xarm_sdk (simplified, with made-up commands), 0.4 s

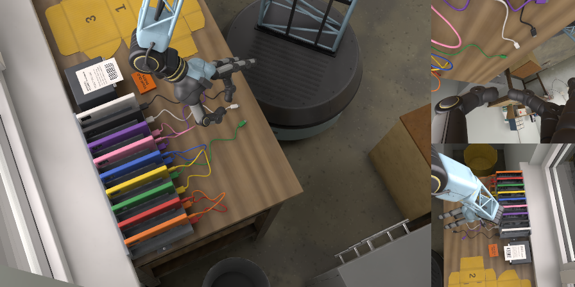R 578 -63 875, -10 66 -75, -98 6 18, 16, tips 0 -21 158, 30 124 157, 0 19 160, -30 124 157. Camera 1074 107 2052, -31 -13 -94, -38 92 0
arm.set_servo_cartesian([577.7, -63.0, 874.8, 166.1, 39.8, -102.4])
arm.set_gripper_position(90)
arm.move_thumb(0.0, -20.8, 157.6)
arm.move_index(30.3, 124.5, 156.5)
arm.move_middle(0.0, 18.6, 160.3)
arm.move_ring(-30.3, 124.2, 157.1)

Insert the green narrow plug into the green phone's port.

arm.set_servo_cartesian([563.1, -35.8, 838.0, 173.9, 27.9, -64.1])
arm.set_gripper_position(89)
arm.move_index(30.3, 124.2, 157.0)
arm.move_middle(0.0, 19.3, 160.0)
arm.move_ring(-30.3, 124.5, 156.9)
